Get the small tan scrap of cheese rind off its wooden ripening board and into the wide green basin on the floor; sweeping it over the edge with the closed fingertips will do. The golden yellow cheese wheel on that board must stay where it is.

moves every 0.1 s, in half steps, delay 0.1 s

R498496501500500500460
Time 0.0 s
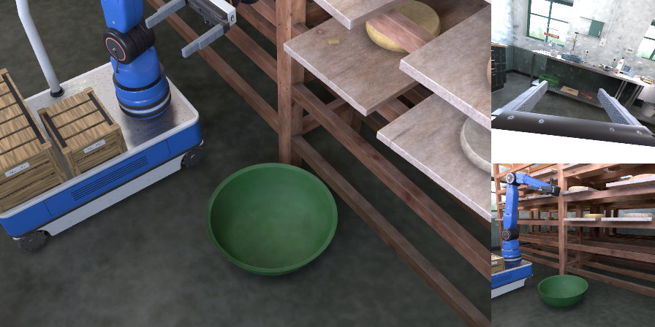C550 R437717529428507431431490572128

R503504503503500491460
R511514507512500477460
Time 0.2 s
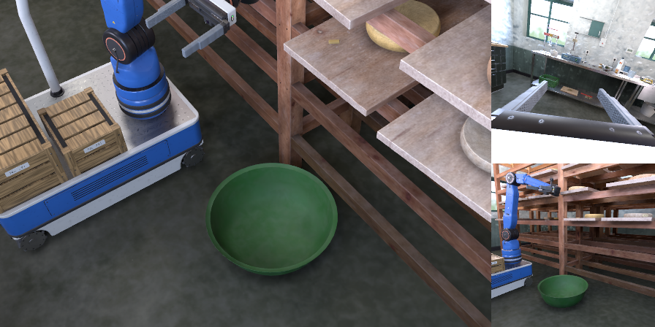C550 R438717529428507431431490572128

R521526514520498462460
R534536521526498450482
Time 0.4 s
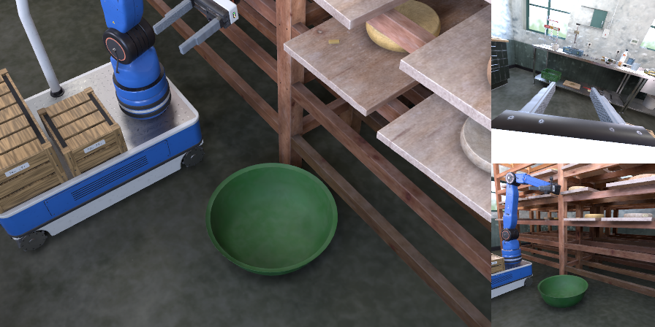C550 R439720530429519432430493571077

R548544527530500442500
R559550530534500439500
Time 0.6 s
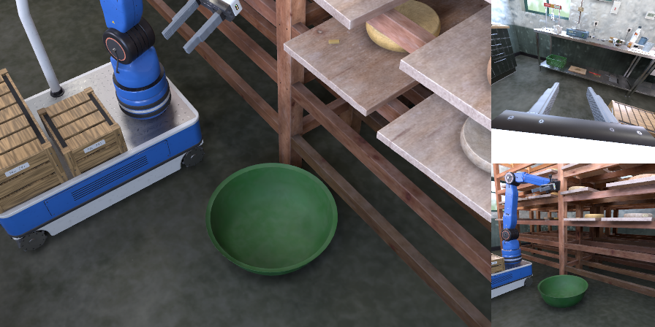C550 R444724533435539435429500570070

R568552536535500437500
R574550544534500435500
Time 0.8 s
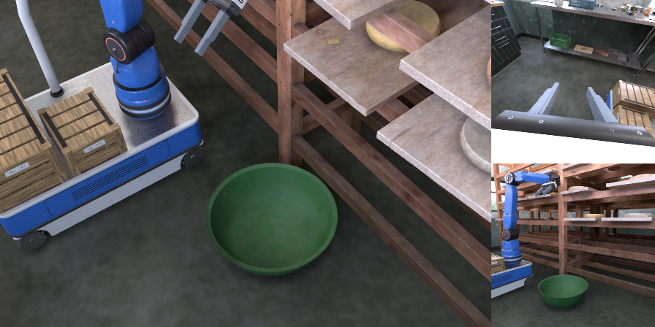C550 R451731536446560441430507571070

R584550547534502433500
R589550550534504435500
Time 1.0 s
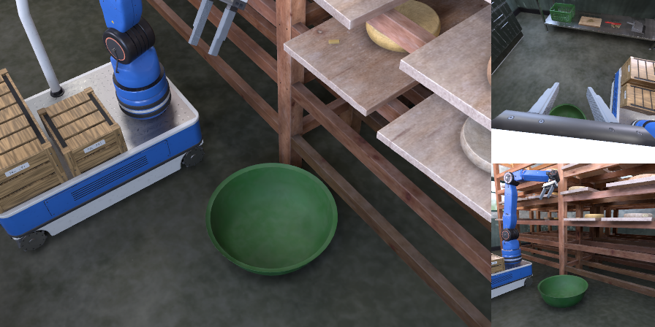C550 R460737541463578450433515573070

R594550553535504437500
R599548555535506437500
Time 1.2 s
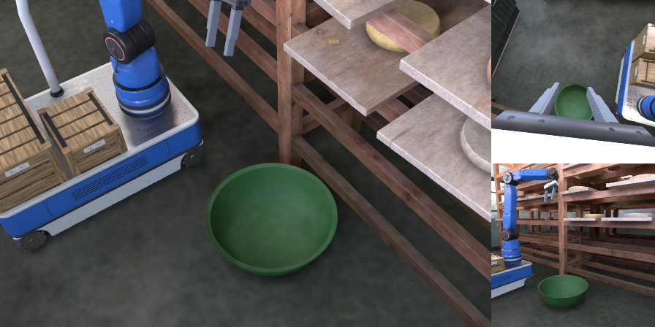C550 R470742546482590461439521576070

R601544556535506439500
R604542560536506441500
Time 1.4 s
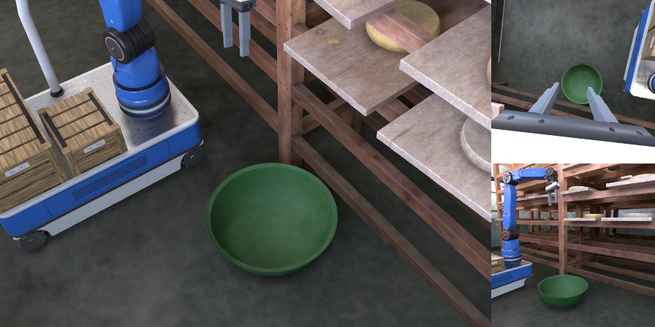C550 R481748552502596473446524581070

R604538560535508443500
R605536562535510445500
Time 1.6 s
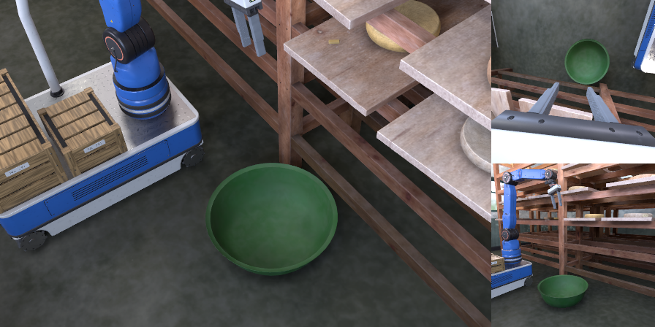C550 R493752559522596485453524585070

R607534561534510448500
R607530561533512452500
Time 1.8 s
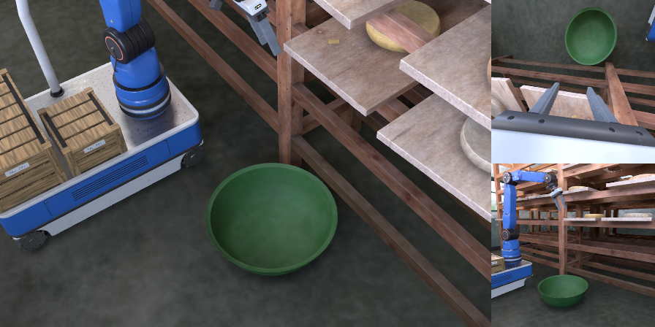C550 R505756565540592496461521590070

R607528561531512457500
R607528561527512460500
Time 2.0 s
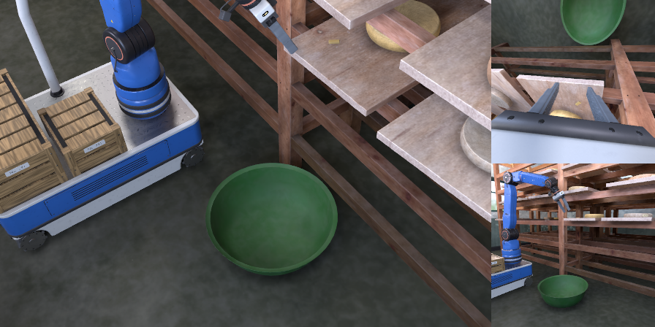C550 R517760572554584504468516593070

R600526559525512465500
R589522552522512470500
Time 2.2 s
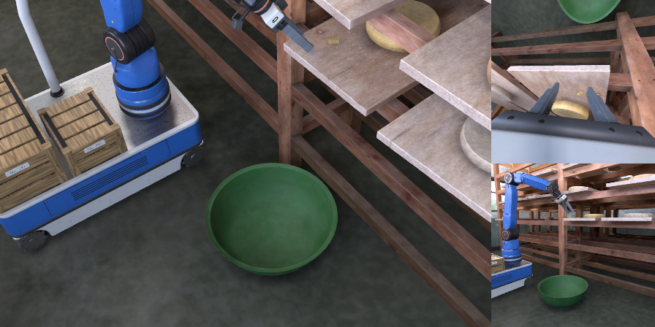C550 R529763579565575508475511596070

R574518544518510478500
R559512536516508483500
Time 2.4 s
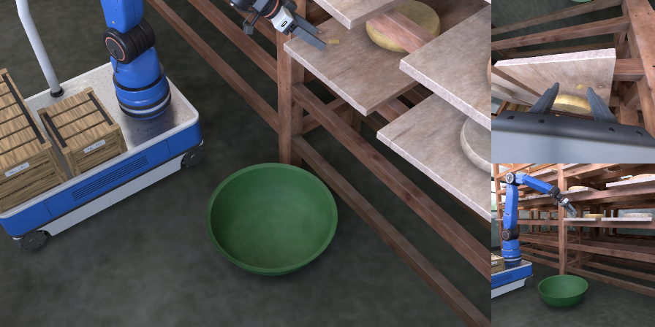C550 R538765584573568511480506598070

R542508529511506488500
R529506518506504492500
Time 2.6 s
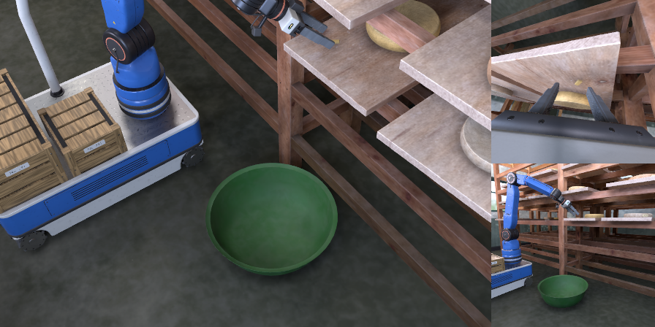C550 R544767587577563512483502599070

R516500512505502494500
R506498506
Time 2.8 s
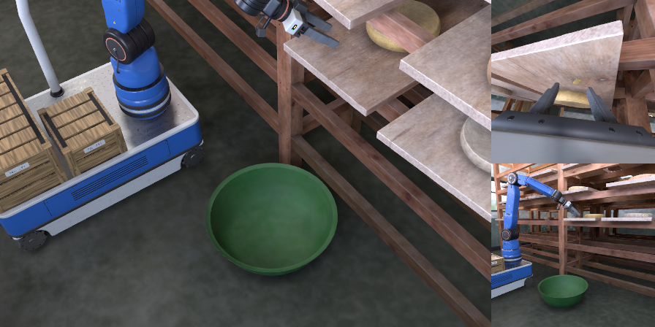C550 R548767589578561512485500599070

R501496504501500497500
hold
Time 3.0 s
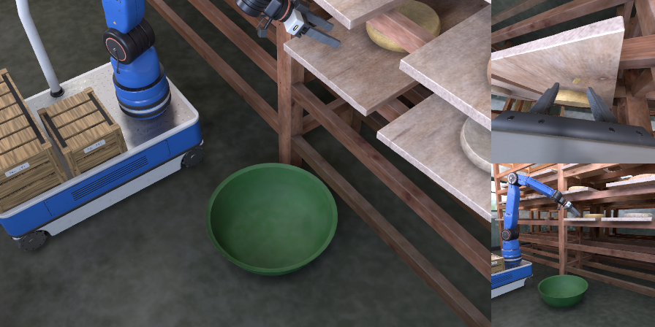C550 R548768589579560512485500599070

hold
R498496501
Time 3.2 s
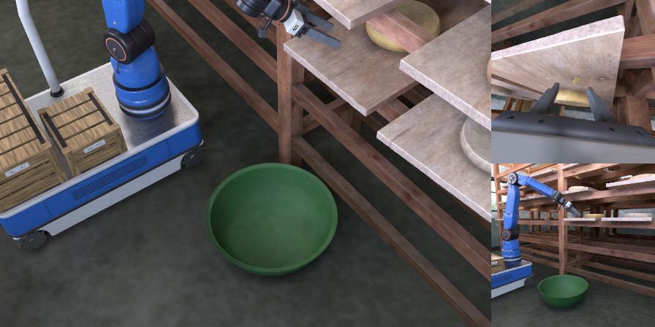C550 R548768589579560512485500599070

hold
R496494501
R496492501
hold
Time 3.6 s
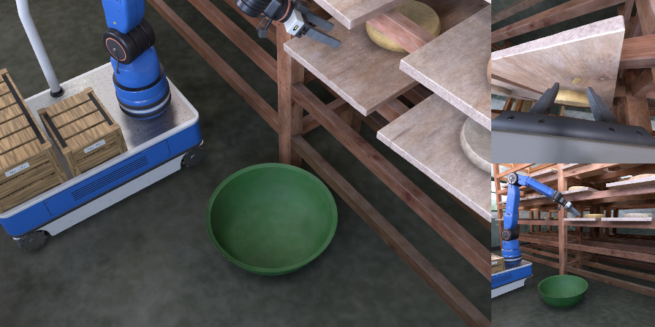C550 R548768589579560512485500599070

hold
hold
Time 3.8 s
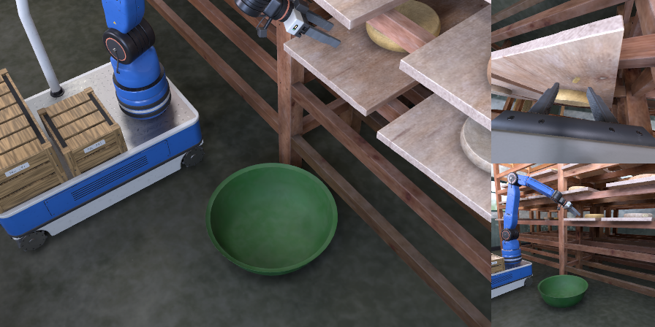C550 R548767589579560512485500599070

R506512506500510500460
R514528510500520500460
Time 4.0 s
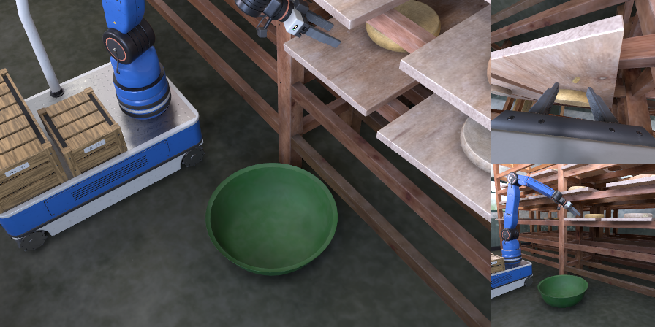C550 R548768589579560512486500599070

R509520510498516501460
hold
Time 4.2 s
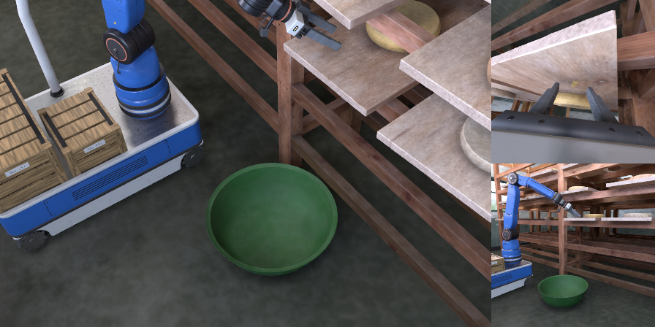C550 R550772591580560505494500600056

R498494501500500500469
hold
